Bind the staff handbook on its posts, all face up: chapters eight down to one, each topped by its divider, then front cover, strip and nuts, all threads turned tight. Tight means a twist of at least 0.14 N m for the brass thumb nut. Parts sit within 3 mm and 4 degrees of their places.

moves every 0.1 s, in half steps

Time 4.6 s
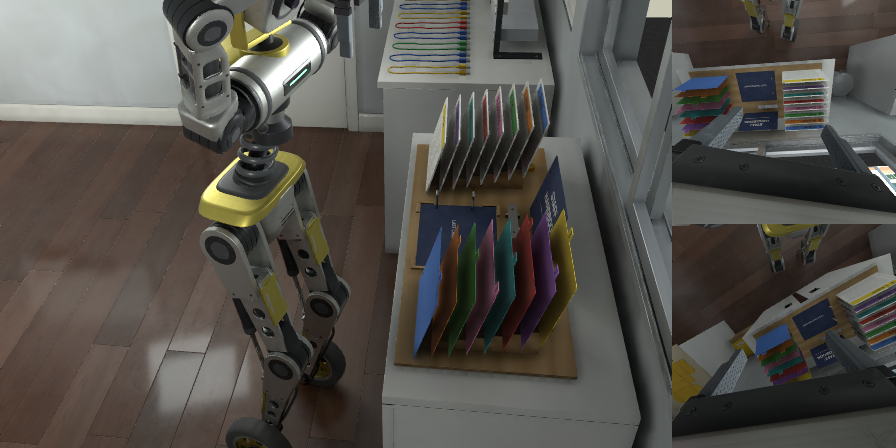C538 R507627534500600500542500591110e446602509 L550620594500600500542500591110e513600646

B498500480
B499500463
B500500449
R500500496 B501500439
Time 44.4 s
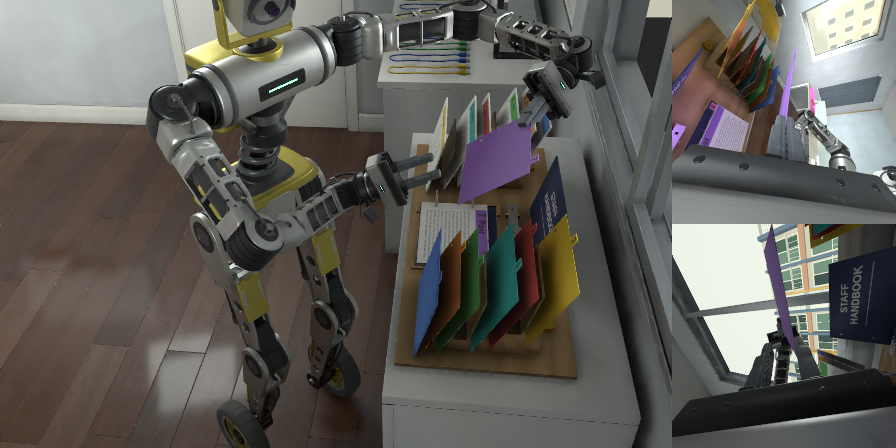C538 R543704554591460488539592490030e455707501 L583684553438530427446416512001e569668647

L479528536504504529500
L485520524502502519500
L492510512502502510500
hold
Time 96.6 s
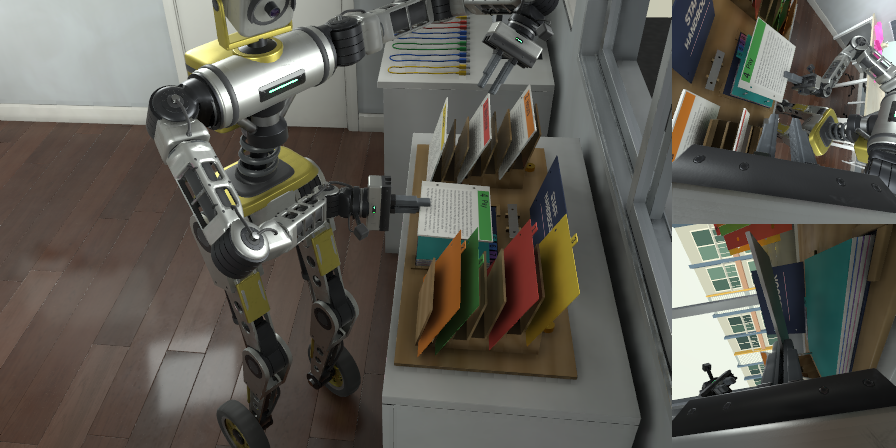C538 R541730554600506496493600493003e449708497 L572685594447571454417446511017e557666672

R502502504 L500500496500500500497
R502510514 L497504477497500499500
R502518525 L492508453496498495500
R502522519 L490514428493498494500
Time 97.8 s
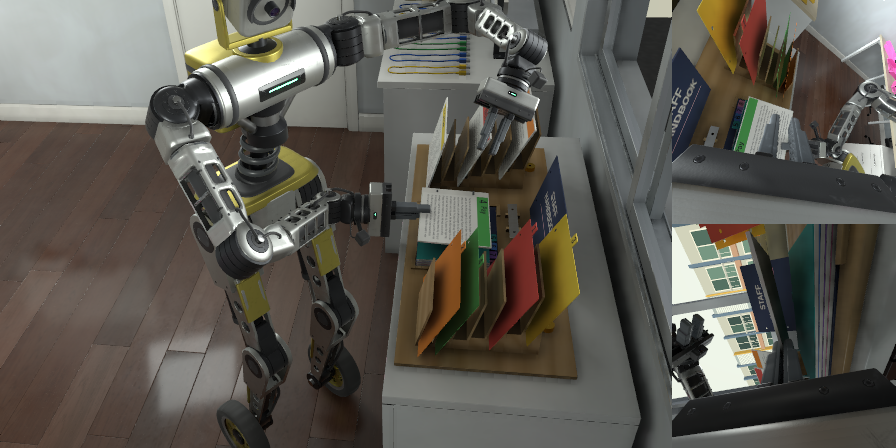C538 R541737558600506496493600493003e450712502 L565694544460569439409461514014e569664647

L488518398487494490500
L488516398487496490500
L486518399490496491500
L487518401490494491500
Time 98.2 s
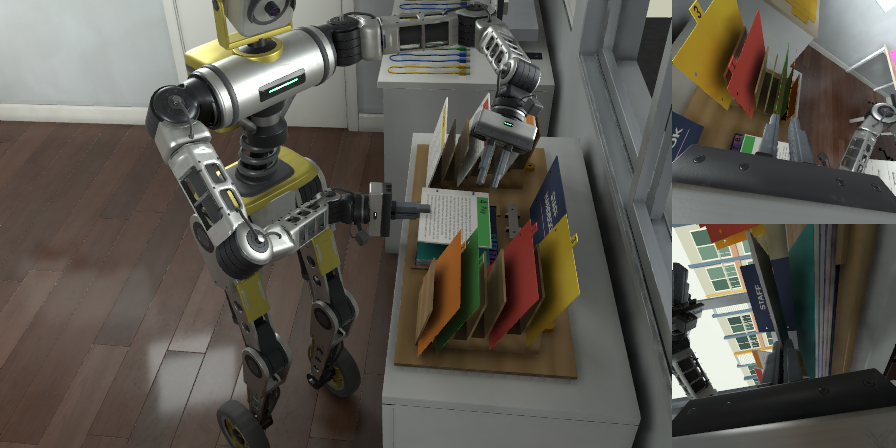C538 R541737558600506496493600493003e450712502 L562698522467566433406468515014e572665630

L488516405490494491500e499496424
L492514423492496492500
L496508447493496494500
L499504474
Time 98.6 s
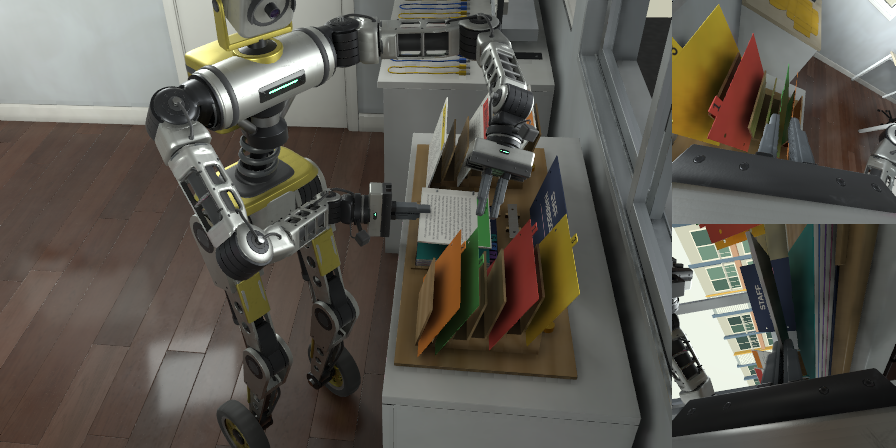C538 R541737558600506496494600493003e450713502 L560701505472563428405473514014e571665617

hold
hold
hold
R500508500 L497510499501500506500
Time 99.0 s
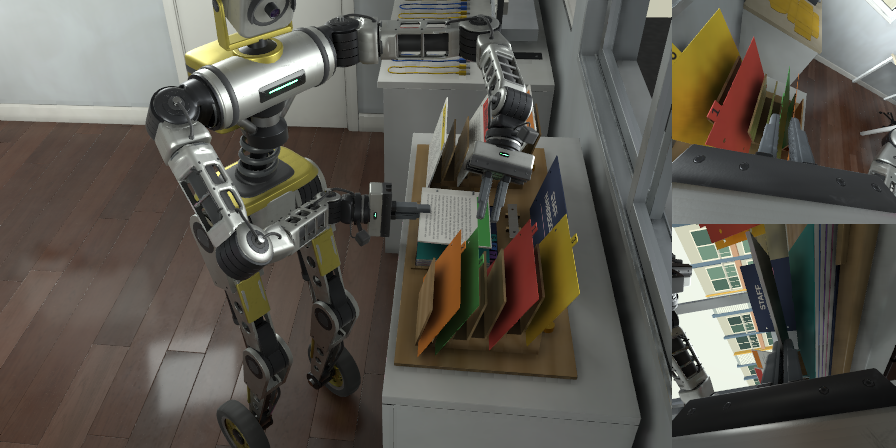C538 R541737558600506496494600493003e450713501 L560701504472563427405473513014e571666616

R500518500 L494524501503500516500
R500520500 L492536501504500524500
R500516500e502500504 L490542502503500527500
R500510500 L486544502503500521500
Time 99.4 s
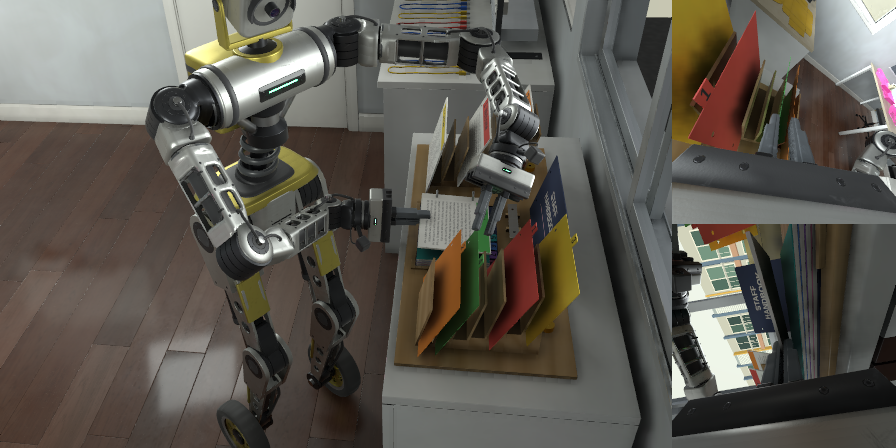C538 R541741558600506496494600493003e450714503 L558710504462559429411456512014e571672615

L484540503500500511500
L482536504
L484532503500500500500
L490518502
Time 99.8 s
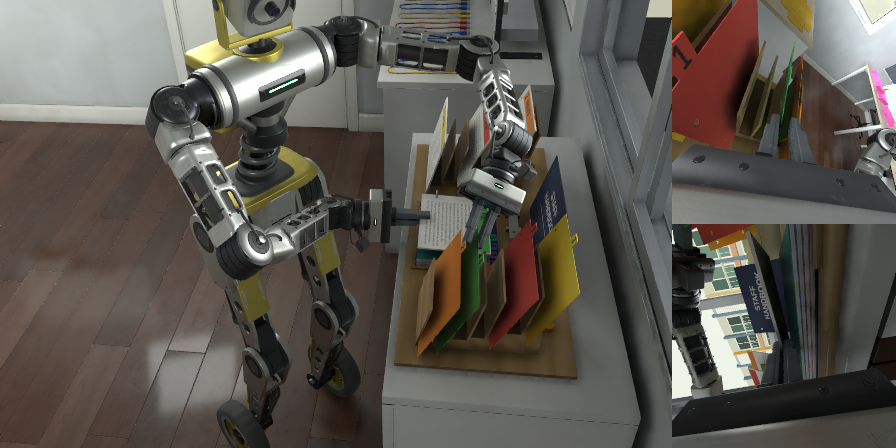C538 R541741558600506496493600493003e450714503 L554717505460558429412454512014e571677615

L497506499
hold
R500498500500500500510 L500500500500500500486
hold
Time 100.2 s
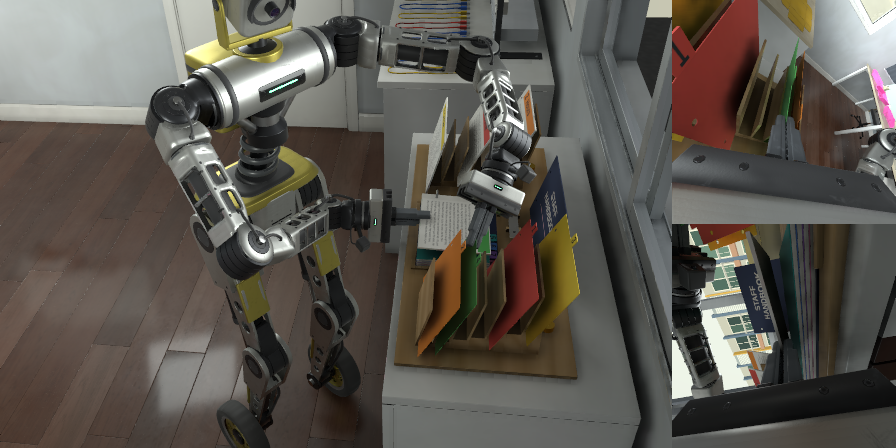C538 R541741558600506496493600493003e450714503 L554717505460558429412454512001e571677615

hold
hold
R497500497 L498496501500500500500
R486500482 L502476504499500494500
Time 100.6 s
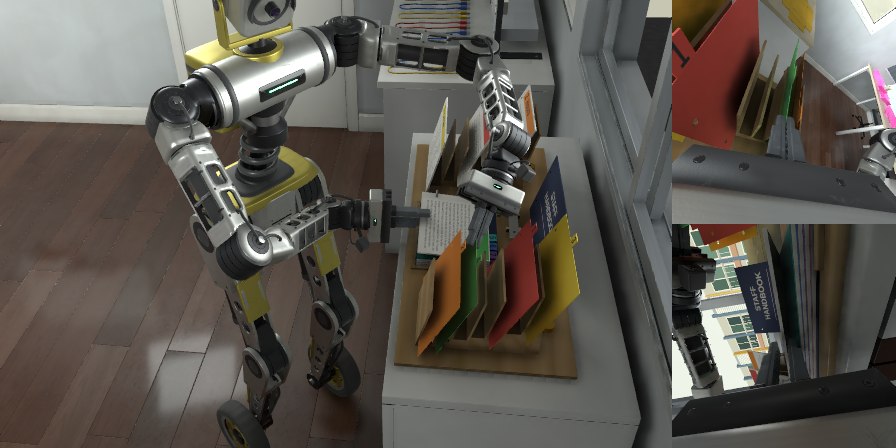C538 R541741557600506496493600493013e450714502 L554717505461559429411456512001e571676615

R472498466 L507450506497500484500
R465498454 L514424511496500476500
R461492452500500500517e459478461 L518410521498502475500
R465468465499500498500e468470462 L522410536499502483500
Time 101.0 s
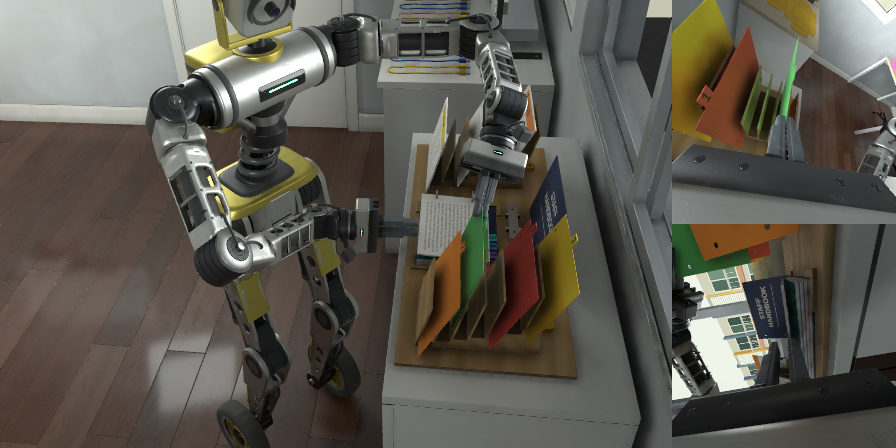C538 R533739548600506496493600493027e441710495 L558699508471563428405472514001e572666619

R475440483500500496500e478470470 L527414551499500492500
R497426499500502485500e500484491 L529418561
R520424511499506474500 L530422563
R532424519499506468500 L530426563
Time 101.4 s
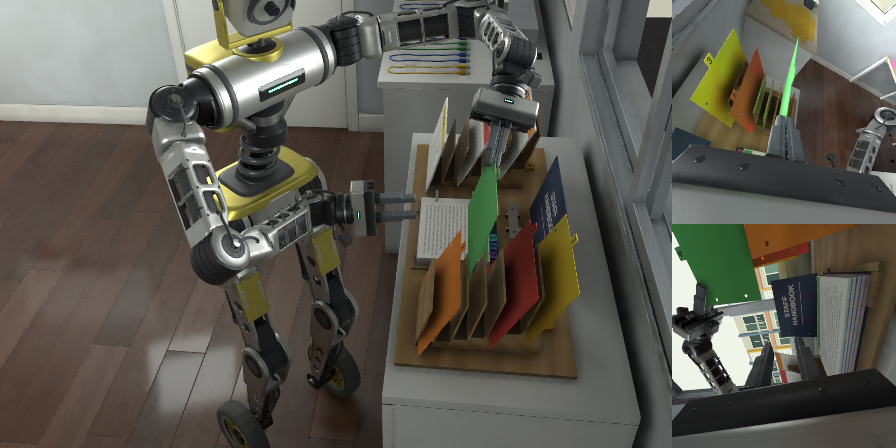C538 R534723548600492494507599493030e441707492 L564681522473563427404474513001e571660631

R537426519499506463500 L529432561502502504500
R536428521499506463500e545512533 L525454557503502512500
R533432520500506465500e548506534 L522482549503502521500
R527446517499506472500 L518506545504504529500
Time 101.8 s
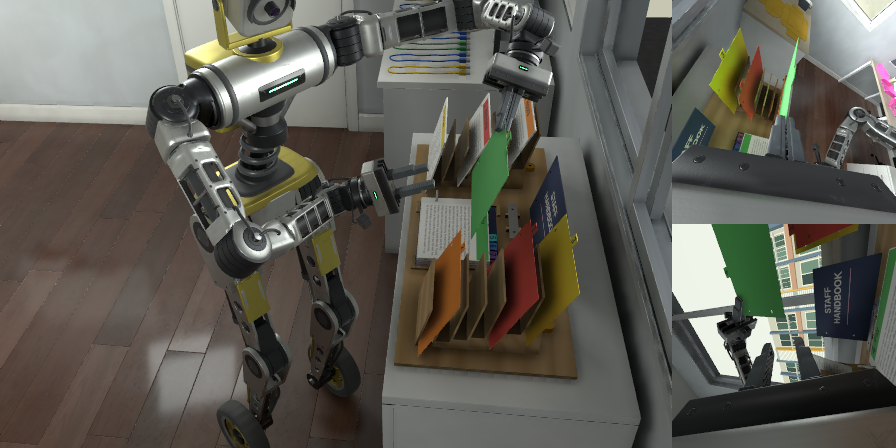C538 R541707553593466490533594491030e450709499 L570673534465561429408463514001e570659640

R518464512500504480500 L516522541506504534500
R509480505500502489500 L515528539507504536500
R503494501 L515526539507504536500
L515526539507504536500
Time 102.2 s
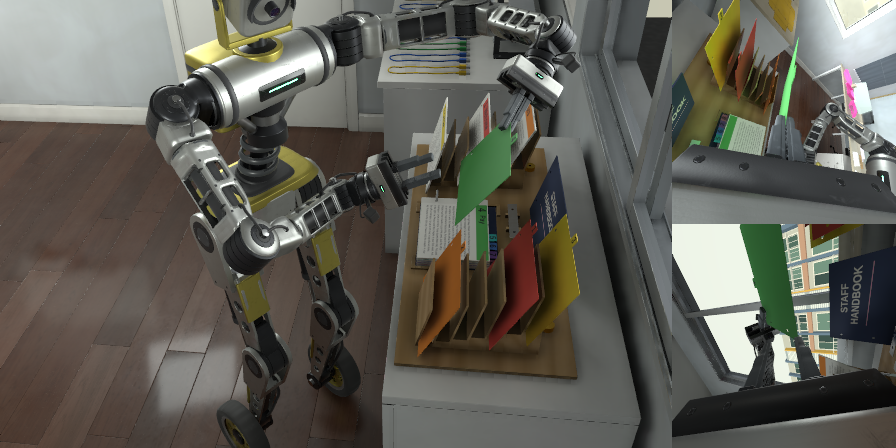C538 R543704554591460488539591490030e453710502 L573679543446552433423438514001e570664643

L516526541507504536500
L518526540507504536500
L518526540507504536500
L515526539507506536500
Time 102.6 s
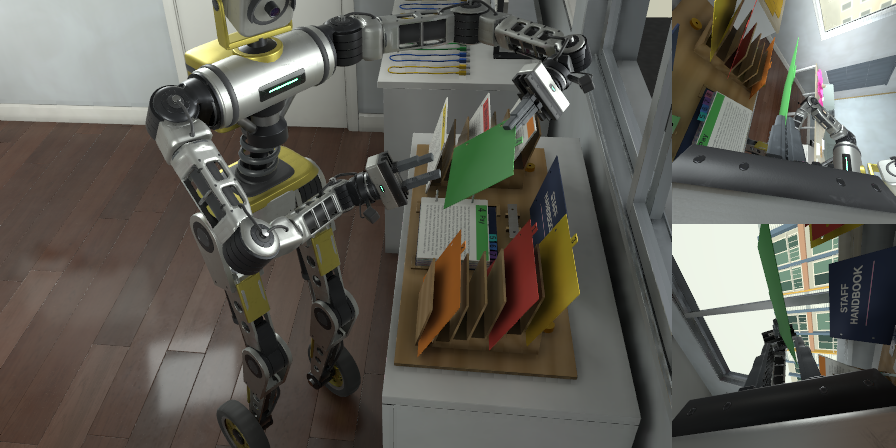C538 R543704554591460488539591490030e453710502 L577685553431538438444418512001e570668643

L516524537506504534500
L513518529506502528500
L510512522504502520500
L505506511
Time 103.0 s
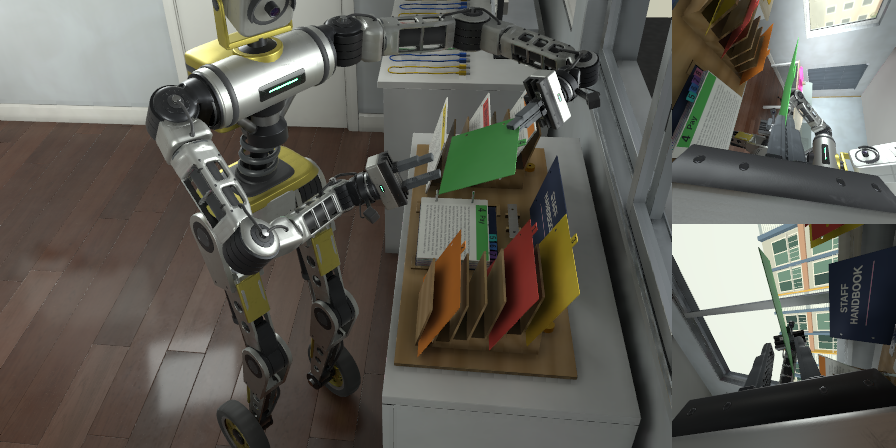C538 R543704554591460488539591490030e453710502 L580688559424526440460409510001e570672642

hold
hold
R521492497
R540484496
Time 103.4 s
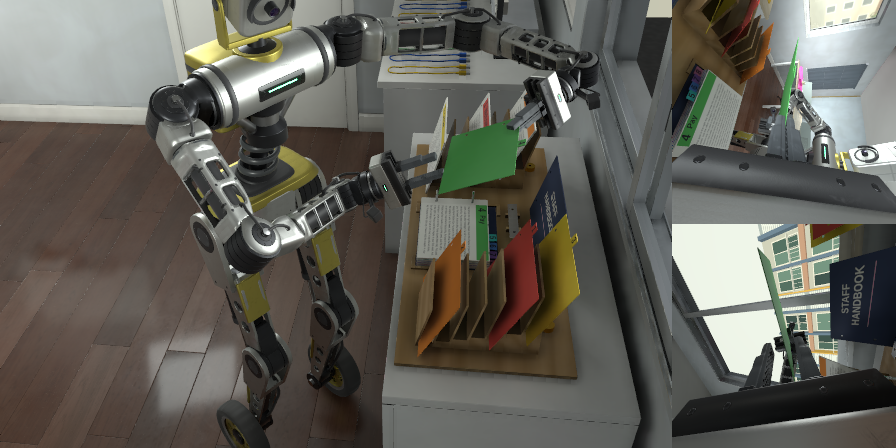C538 R546703553591460488539591490030e454710502 L579688559424527441460409510001e570672642

R544480496 L500500500
R537482495
R523490497
hold
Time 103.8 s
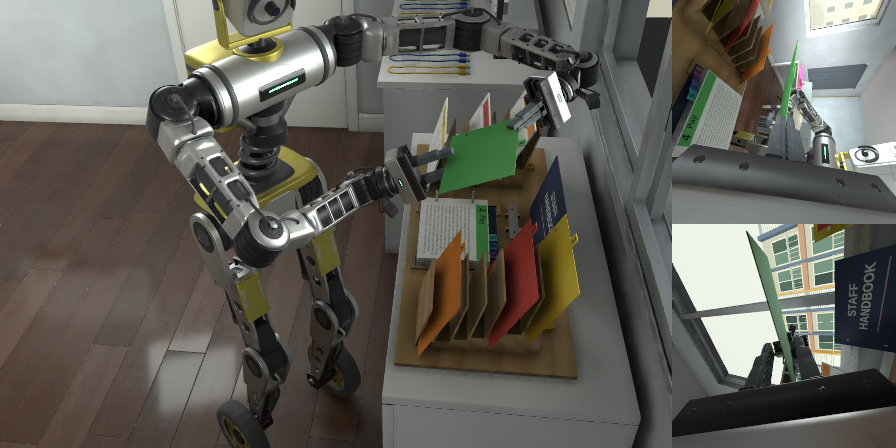C538 R553700552591460488539591490030e458707504 L579688559424527441460409510001e570672642

hold
R498498501500500500470
hold
hold
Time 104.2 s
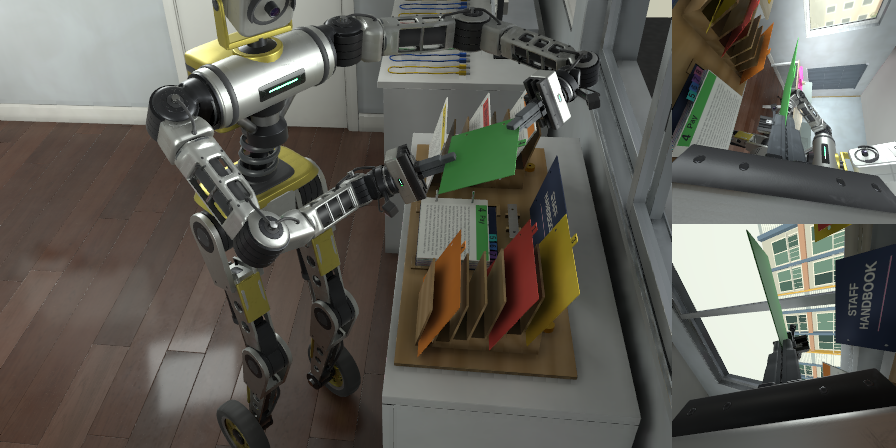C538 R552699553591460488539591490000e458707504 L579688559424527441460409510001e570672642

hold
L500500500500500500516
hold
hold
hold
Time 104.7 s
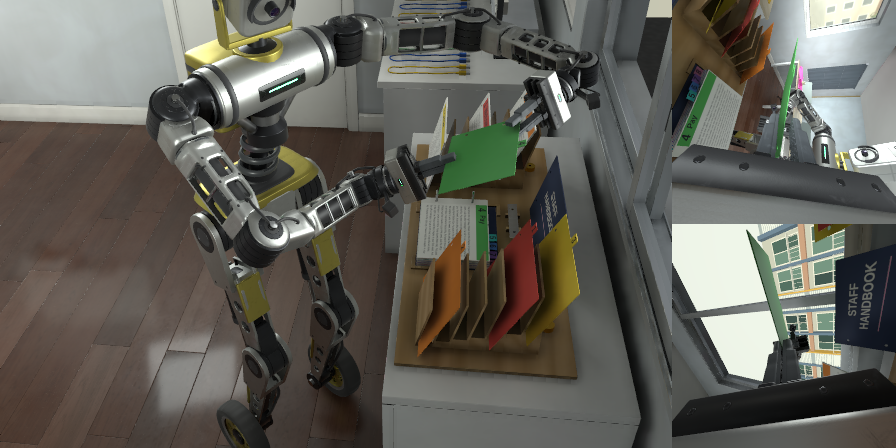C538 R552700552591460488539591490000e458707504 L579688559424527441460409510017e570672642

R497502499 L503500503
R487514501501500502500e496500495 L514496511
R476528506501498506500 L524490524502502499500e502488495
R475546507499496518500 L526488539501502493500
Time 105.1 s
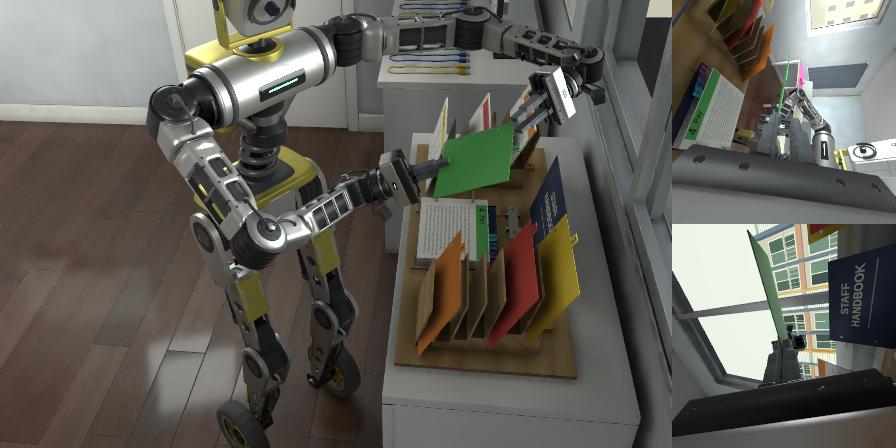C538 R550702553592462489537592491000e457708503 L582688561424527441460409510017e570671642

R476564504500496530500 L518486547502504486500
R477568503502494534500 L499492553504506479500
R479568503502494534500e480500485 L482496554503506472500
R479568503501494532500e485496485 L473498553504506470500
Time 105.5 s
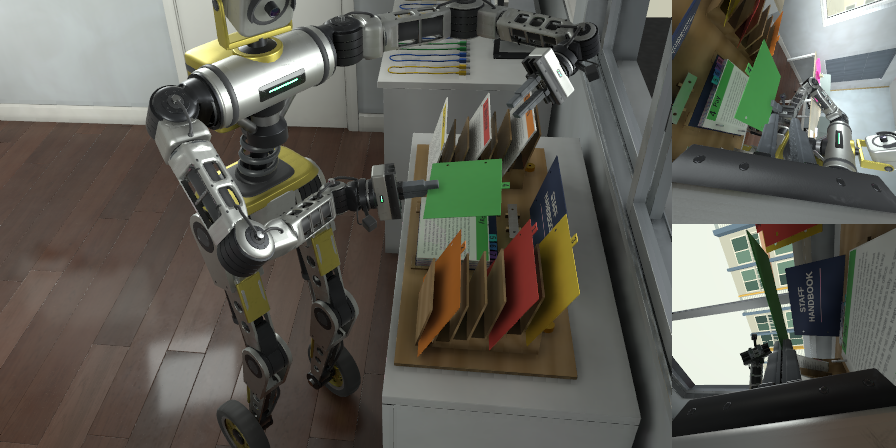C538 R544719554599488493511599493000e451709500 L582686574428542445444418510017e568668650

R479566503501494532500e485494487 L471498554506506469500
R484552503501496526500e490496491 L473498553505508467500
R487536501499496518500e495496493 L475496553503508468500
R495518502500498509500 L475496553504508470500
